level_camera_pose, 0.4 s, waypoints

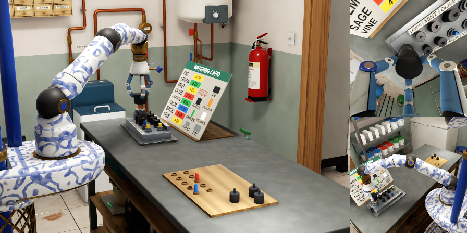R -160 467 2193, -1 100 -1, -70 -1 -72, 54, tips 0 -34 146, 31 17 146, -30 17 146. Base. Camera 620, 0 25 97, 100 2 0
R460617798499600499430499428054t500500500i500500500m500500500 B500500500

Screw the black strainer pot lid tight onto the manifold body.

R459617800499600500430499428039t500508498i489494497m511494497
